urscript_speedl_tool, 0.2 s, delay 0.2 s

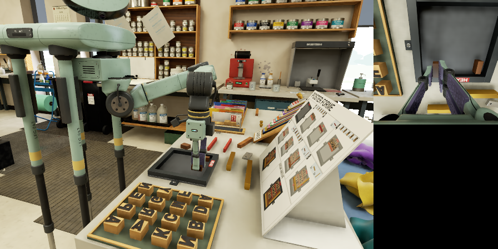R 38 325 654, 0 100 0, 31 0 95, 12. Base. Camera 365, 0 29 96, 100 -2 0

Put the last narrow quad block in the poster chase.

speedl(in_tool([0.001, 0.001, 0.018, 0.02, -0.03, 0.00]), a=5)
rq_move(197)
set_base([0.000, 0.000, 0.00])
